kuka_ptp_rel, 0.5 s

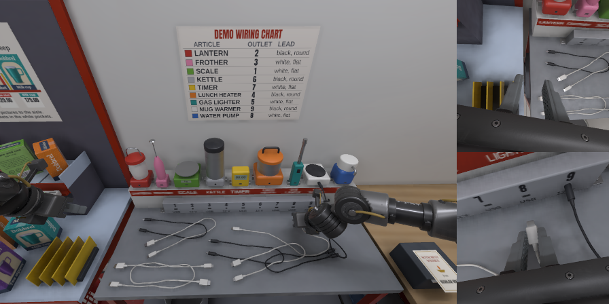R joints 67 49 -94 108 -47 -48 -47, 567 -301 53, 57 -2 -82, -3 -100 0, 16. L joints 121 71 -123 125 -56 -13 -55, 505 406 247, 50 -13 -86, -25 -97 0, 30. Torso joints 842. Base. Head -3 36. Camera 138 -5 694, 81 -4 -59, -5 -100 0

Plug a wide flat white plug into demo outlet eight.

R: PTP_REL {A1 1.07, A2 -3.34, A3 -1.07, A4 -9.99, A5 4.77, A6 5.38, A7 -5.91}
R: GRIP(0.3)
L: PTP_REL {A1 0.10, A2 0.04, A3 0.03, A4 0.18, A5 -0.12, A6 -0.04, A7 0.14}
